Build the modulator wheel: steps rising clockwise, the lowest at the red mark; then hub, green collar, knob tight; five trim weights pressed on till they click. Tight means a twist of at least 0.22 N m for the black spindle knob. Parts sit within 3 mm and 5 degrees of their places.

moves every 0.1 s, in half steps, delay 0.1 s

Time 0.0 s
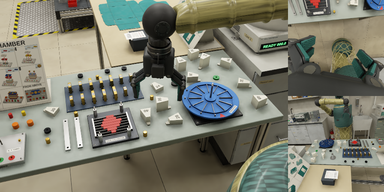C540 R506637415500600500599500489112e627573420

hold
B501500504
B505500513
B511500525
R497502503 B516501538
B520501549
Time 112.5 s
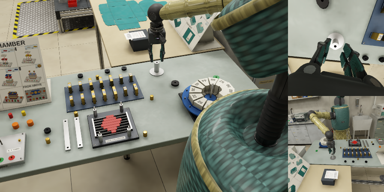C540 R511699567500600500400500491039e606604502

R503526500
R504534502
R503534500
R502524499
R499510498
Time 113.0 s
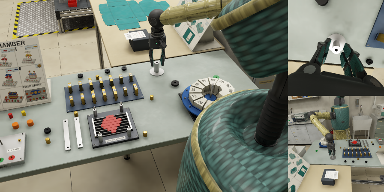C540 R512707567500600500400500491039e606607503

hold
hold
R500500500500500500471
hold
hold
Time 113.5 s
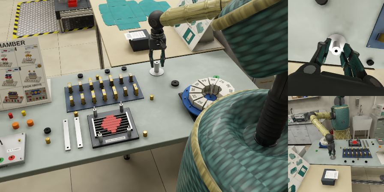C540 R512707567500600500400500491033e606608503

R499498498
hold
hold
R500488497
R502474496500498500500
R510452487500496500500
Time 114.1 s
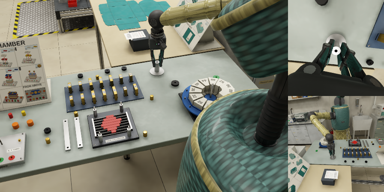C540 R512705567500600500400500491021e607607503

R522436473500492500500
R534426457500486500500
R545424445499482498500
R551426440497482500500
R552428437497480500500
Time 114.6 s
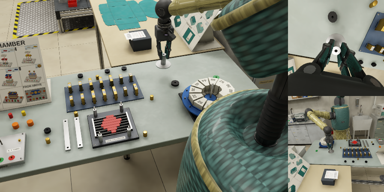C540 R521688557500600501402500480021e619597499

R555434435497478500500
R558442432499478498500
R561458427499478498500
R563474423497476500500e589506469
R567488421497474500500e593518467
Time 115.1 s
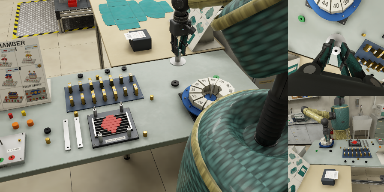C540 R539673536500600501409500458021e648591488

R567496421497474500500
R567498421499474498500
R566498420499474498500
R564498421499476498500
R566500423496476498500
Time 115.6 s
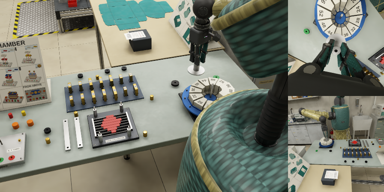C540 R556672517499600501421500439021e667596480

R561500430497476500500
R552500437499480498500
R534502457499486498500
R517506477499492498500
R507506489
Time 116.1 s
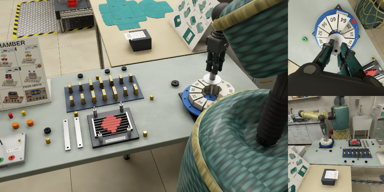C540 R570673502499600501433500426021e686607470

R503504495
hold
hold
hold
R499498498
hold
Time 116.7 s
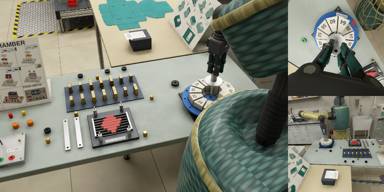C540 R571674501500600500433500426021e686607469

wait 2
R497506500
R497512500
R499514498
R499512498
R499510498
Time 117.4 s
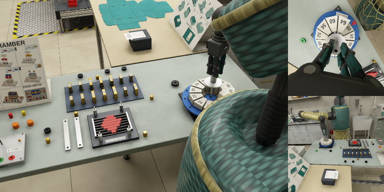C540 R570676501500600500433500426021e686607470

R499506498
R499502498
hold
hold
R499504498e500508503
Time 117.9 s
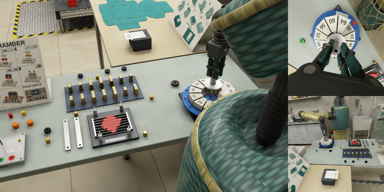C540 R570678501500600500433500426021e686608470

R497508500
R498510501
R500508500
hold
hold
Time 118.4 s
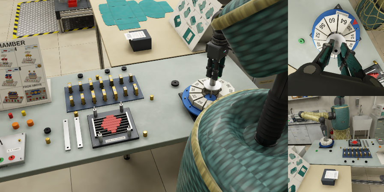C540 R570679501500600501433500426021e686609471

hold
hold
R499504498
hold
hold
hold
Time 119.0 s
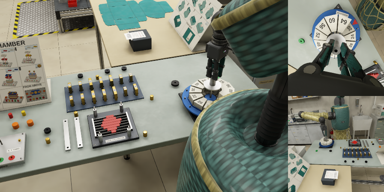C540 R570679501500600500433500426021e686609471

hold
hold
R502504499
R503504497
R506504498
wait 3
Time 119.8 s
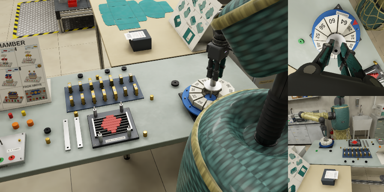C540 R571680501499600500433500426021e687610470

R499500498
R497502500
hold
hold
hold
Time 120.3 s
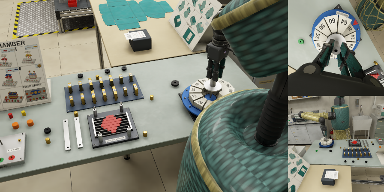C540 R570681501500600500433500426021e686609470

R499512498
R499530498
R499544498
R499550498
R500548497
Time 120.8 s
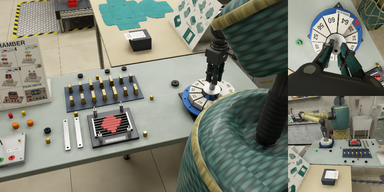C540 R570687501500600500433500426021e686610471

R500538497
R500524497
R502514499
hold
R500500497
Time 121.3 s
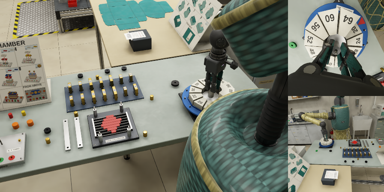C540 R570696501500600500433500426021e685612473

hold
hold
R500500497500500500510
hold
hold
hold
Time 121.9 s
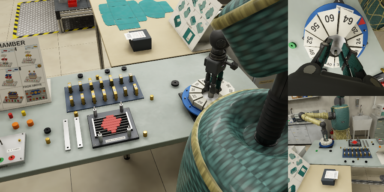C540 R570696501500600500433500426031e685612473

R500494500
R500484500
R499468498
R497454500
R500452506500496500515
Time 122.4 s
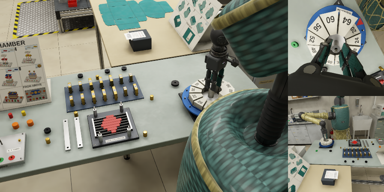C540 R571691501500600500433500426031e685612472

R503460513499492498500
R510476533499484498500
R518492558500474500500
R524500571500468500500
R527500574500466500500
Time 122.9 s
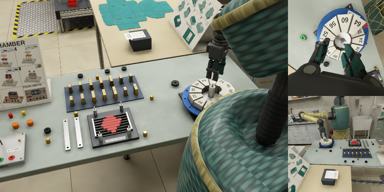C540 R574684513500600500448500414046e686611471

R525506576500464500500e497510505
R525518576502464499500
R525536576502464499500
R524554574501464502500
R523568570501466502500
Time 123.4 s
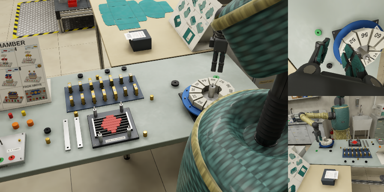C540 R581690532500600499477499403046e684612473

R523572567503468500500
R522570563503470500500
R521566558503472500500
R515554542503480500500
R506534519
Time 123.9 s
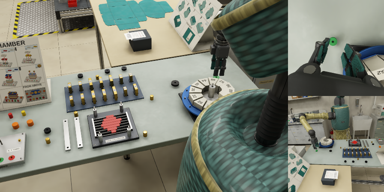C540 R587709550500600499506499400046e678615478

R500516503502498499500
R499504498
hold
hold
hold
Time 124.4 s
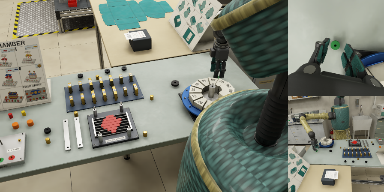C540 R587712551500600500508500400046e677616480

hold
R500510500
R501522504
R501530504
R500528500
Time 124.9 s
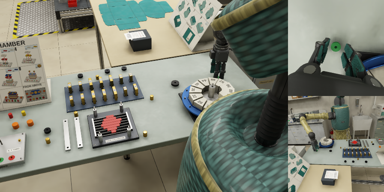C540 R588716552500600500508500400046e676617481

R500518497
R500508497
hold
hold
R500500500500500500471
hold
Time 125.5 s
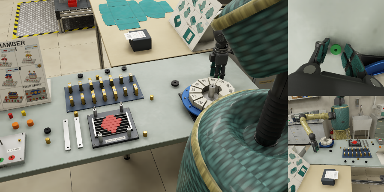C540 R588719552500600500508500400046e675618481

hold
hold
hold
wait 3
R499492498
R499480498
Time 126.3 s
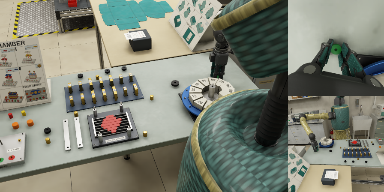C540 R588719552500600500508500400027e675618481

R497460497500498500500
R495442491500496500500
R488428474500488500500
R482426455500480500500e524492479
R478426440499474498500e524494479
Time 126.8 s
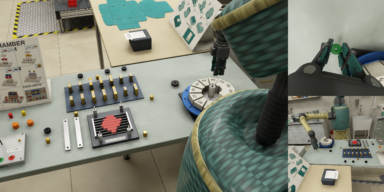C540 R587707549500600500512500401027e679615478

R477428433499470498500e524496479
R474432433497468500500e517490483
R473442428497466500500e514490485
R473458426497466500500
R472474424497466500500
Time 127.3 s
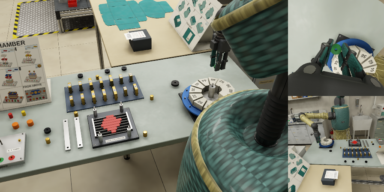C540 R580687529500600501542501409027e686613472

R473488426498466501500
R472498424500464500500
R472502424499464498500
R473500428497468500500
R480500443498474501500
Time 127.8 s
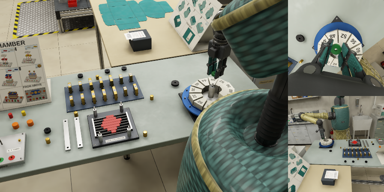C540 R574685511500600501568500426027e686613471

R487502461498482501500
R492502478498490501500
R494500490
R497498497500498500500
R499498498
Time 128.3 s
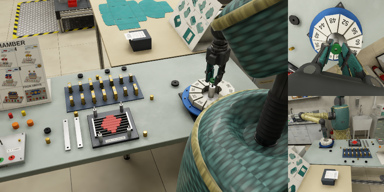C540 R570686501500600500578500437027e686612471

hold
hold
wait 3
R500506500
R499514498
R499516498
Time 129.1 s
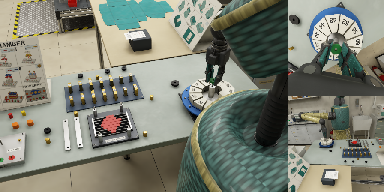C540 R570686501500600500578500437027e686612471

R500514500
R500510500
R499508498
hold
hold
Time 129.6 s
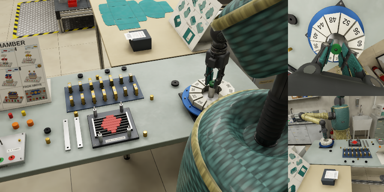C540 R570690501500600500578500437027e686613472

hold
R499504498
R499510498
R499512498
R499510498
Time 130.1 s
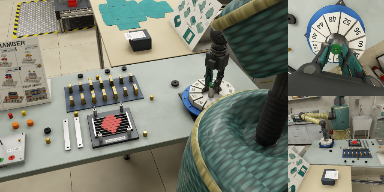C540 R570692501500600500578500437027e685613472

hold
hold
R500502500500500500510
hold
hold
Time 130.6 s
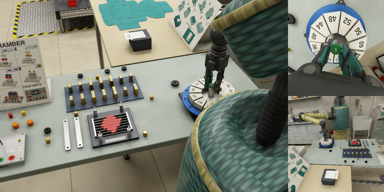C540 R570693501500600500578500437034e685613472

hold
R499492498
R499482498
R494470505500496500500
R485456513500490500500
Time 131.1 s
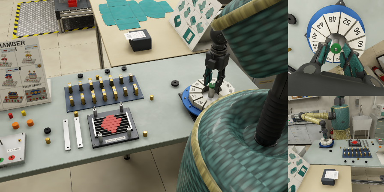C540 R570690501500600500578500438037e686613472

R474458525499480498517
R462474538499470498500e458474528
R454488548500464500500
R454498550500462500500
R454502550501462502500
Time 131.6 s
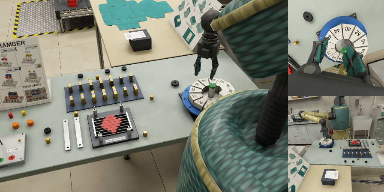C540 R561683511500600499591500459054e677607477

R452506549501464502500
R452522549500464500500
R451544550501462502500
R454566550501462502500
R457578548501464502500
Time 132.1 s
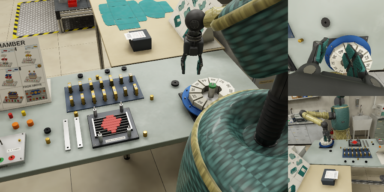C540 R548690525500600499600500494054e660603487

R455582546501464502500
R454576548503462500500
R458560544503466500500
R468538533501474502500
R481518521503484503500
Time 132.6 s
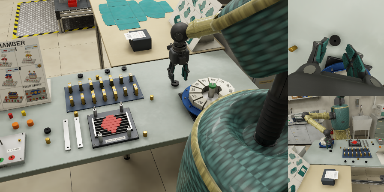C540 R536709538501600499596499528054e642609497

R492506509
hold
R500500497500500500500
hold
hold
R499512498
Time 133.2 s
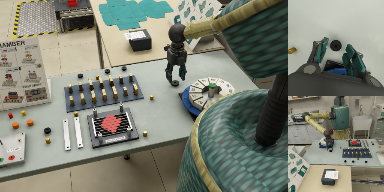C540 R534711539500600500595500533054e639610498

R499524498502502499500
R499532498502504499500
R499530498
R500520500
R500510500
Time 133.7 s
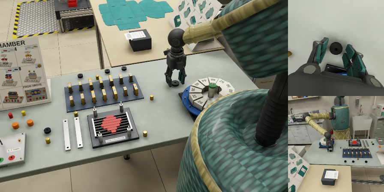C540 R534717539500600500595500531054e637612499

hold
hold
R499498498500500500472
hold
hold
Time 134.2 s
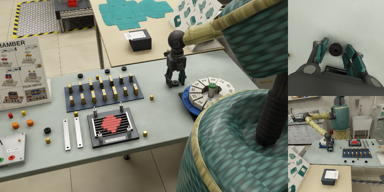C540 R534719539500600500595500531051e637613499

hold
hold
hold
R500488500
R500474497
R508452488500494500500e528490489
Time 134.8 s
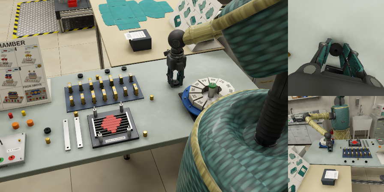C540 R534716539500600500595500531035e638612499

R520436477500490500500e543484482
R536426462498484501500
R545424448497476500500
R551424443499472498500
R554428440499472498500
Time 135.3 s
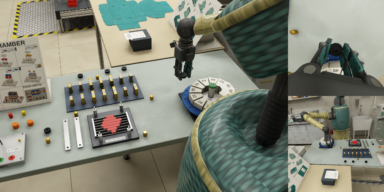C540 R543699530499600500589500545035e650608493

R556430439499472498500
R556430436499470498500
R559440434499468498500
R561456432497468500500
R559488434496470498500
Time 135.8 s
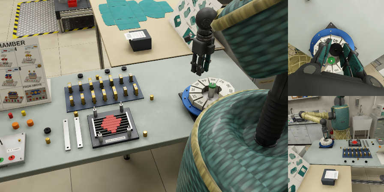C540 R559681513499600501573500569035e672607481

R554518440497472497500
R537528457499480498500
R519520476499488498500
R508512488
R503506495
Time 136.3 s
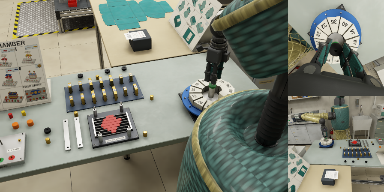C540 R570684502500600500559500581035e686614472

R502502499500500500500
hold
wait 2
R499498498
hold
hold
